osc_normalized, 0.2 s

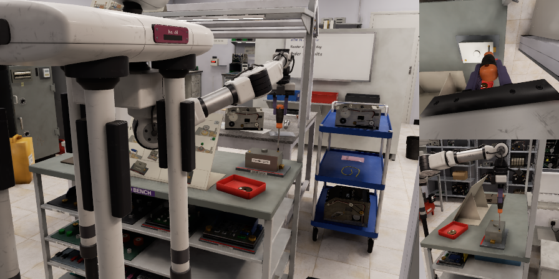R 836 -248 257, 2 -1 -100, 17 -98 1, 31. Base. Camera -629 -561 514, 89 38 -25, 40 -92 1

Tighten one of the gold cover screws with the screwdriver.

[0.004, 0.005, 0.000, -0.001, -0.005, -0.332, 0.61, 0.000, 0.000, 0.000]
